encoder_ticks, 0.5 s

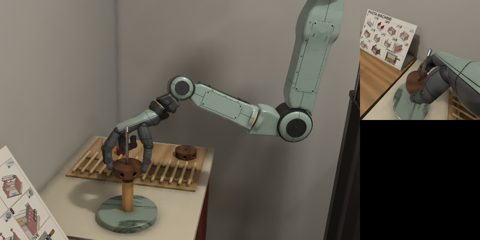R joints -11 -1 113 17 -70 10, 553 198 163, 0 39 -92, 99 15 7, 70, tips 19 12 148, 31 101 150, 8 101 150, -13 51 67. Torso joints 755. Camera 246 1213 712, 15 -92 -36, -98 -17 3
1917,2039,3338,2244,1254,2162,70,19,12,148,31,101,150,8,101,150,-13,51,67,755

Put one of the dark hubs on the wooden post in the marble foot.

1916,2029,3299,2248,1304,2148,56,21,36,146,30,89,149,8,88,148,-13,51,68,755
